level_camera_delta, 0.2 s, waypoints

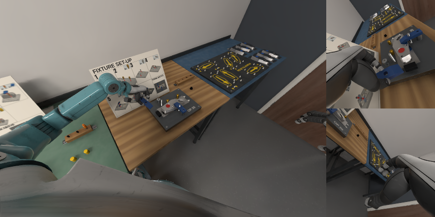R 499 336 161, 28 91 30, -22 -25 94, 77, tips 16 1 124, 24 93 125, 7 93 126. L -103 460 418, 18 98 -3, -62 9 -78, 12, tips 16 -28 124, 16 -65 125, 6 -45 63. Base. Camera 574, 0 78 62, 100 0 0

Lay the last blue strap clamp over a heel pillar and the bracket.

R500500500500499500499t500500500i500500500m500500500 L575500544480525493488t501481494i502519494m500500500 B500500500
